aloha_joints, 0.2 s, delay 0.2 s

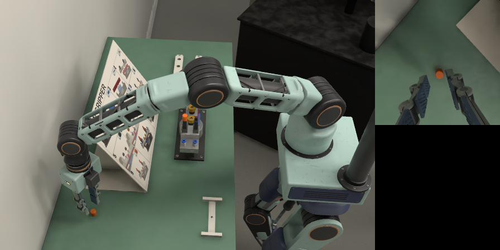R joints -23 59 -13 62 14 60 39, 647 186 61, 0 0 -100, -49 -87 0, 32. Torso joints 418. Base. Camera 331 876 1144, 4 -69 -73, -100 -7 1
[-0.409, 1.038, -0.234, 1.077, 0.236, 1.052, 0.685, 0.23, 0.418, 0.000, 0.000, 0.000]

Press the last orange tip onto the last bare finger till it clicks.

[-0.406, 1.069, -0.224, 1.104, 0.239, 0.993, 0.671, 0.23, 0.418, 0.000, 0.000, 0.000]
